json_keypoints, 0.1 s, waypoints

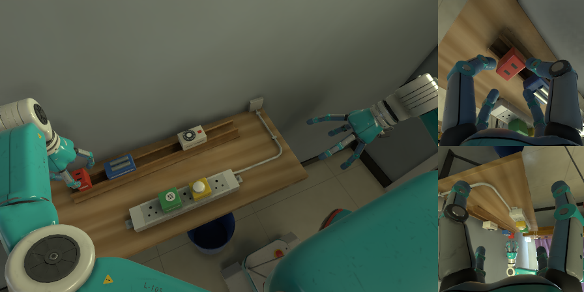R 315 -100 987, 22 57 -79, -45 78 43, 126, tips 0 -73 123, 72 0 123, 0 72 123, -72 0 123. L 549 509 947, 1 -1 -100, 100 0 1, 57, tips 0 35 123, 35 0 123, 0 -35 123, -35 0 123. Base. Camera 129 325 1551, 46 -26 -85, -45 -89 2
{"right": {"points": [288.7, -168.6, 1082.0, 348.2, -157.2, 955.3, 282.2, -43.4, 1018.8], "thumb": [0.0, -72.6, 123.2], "index": [72.4, 0.0, 123.3], "middle": [0.0, 72.4, 123.3], "ring": [-72.4, 0.0, 123.3]}, "left": {"points": [548.6, 509.4, 1066.9, 588.1, 508.5, 947.2, 510.7, 508.6, 946.6], "thumb": [0.0, 35.3, 123.0], "index": [35.3, 0.0, 123.1], "middle": [0.0, -35.4, 123.0], "ring": [-35.3, 0.0, 123.2]}, "base": [0.0, 0.0, 0.000]}

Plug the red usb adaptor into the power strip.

{"right": {"points": [289.5, -167.4, 1082.7, 348.7, -157.2, 955.8, 282.1, -43.0, 1017.9], "middle": [0.0, 72.3, 123.3]}, "left": {"points": [550.0, 512.6, 1037.8, 590.0, 511.2, 918.2, 512.5, 512.0, 917.4], "thumb": [0.0, 35.0, 123.1], "index": [35.2, 0.0, 123.2], "middle": [0.0, -35.5, 123.0], "ring": [-35.6, 0.0, 123.3]}, "base": [0.3, 0.0, 0.000]}
